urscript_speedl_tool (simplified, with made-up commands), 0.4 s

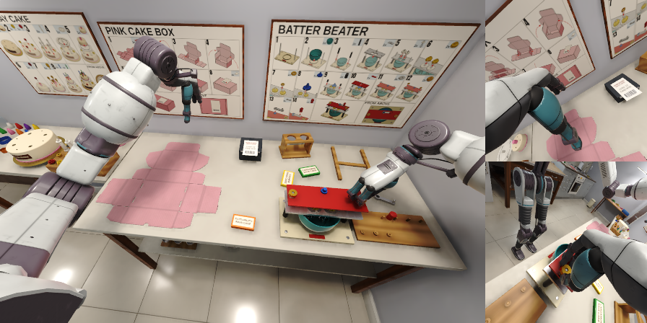R 415 558 352, 0 100 0, -96 0 -27, 17, tips 19 39 152, 35 75 154, 9 77 153. L -199 400 666, 0 100 0, -12 0 -99, 119, tips 21 13 152, 30 -130 154, 6 -130 154. Base. Camera 749, 0 73 68, 100 0 0

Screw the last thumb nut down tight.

right: speedl(in_tool([0.003, 0.000, 0.001, 0.01, 0.00, -0.09]), a=5)
right: rq_move(247)
right: set_thumb([-0.023, -0.059, 0.021])
right: set_index([0.008, 0.030, 0.011])
right: set_middle([0.001, 0.025, 0.009])
left: speedl(in_tool([0.000, 0.000, 0.000, 0.00, 0.00, 0.00]), a=5)
left: rq_move(0)
left: set_thumb([0.000, 0.000, 0.000])
left: set_index([0.000, 0.000, 0.000])
left: set_middle([0.000, 0.000, 0.000])
set_base([0.000, 0.000, 0.000])
